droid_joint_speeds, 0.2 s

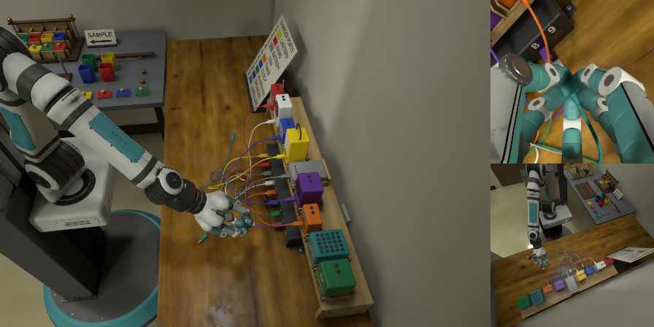R joints 30 2 131 -103 -16 -93, 562 -213 115, 71 -10 -70, -70 9 -71, 13, tips 0 -23 146, 14 -5 148, 6 9 146, -6 8 146, -13 -5 148. Torso joints 470. Base. Camera 509 -632 906, 9 62 -78, 99 -13 1

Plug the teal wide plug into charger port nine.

[-0.02, 0.67, -0.52, -0.40, -0.28, 0.05, 1.00, 0.000, 0.000, 0.000, 0.000, 0.000, 0.000, 0.000, 0.000, 0.000, 0.000, 0.000, 0.000, 0.000, 0.000, 0.000, 0.000, 0.000, 0.000, 0.00]
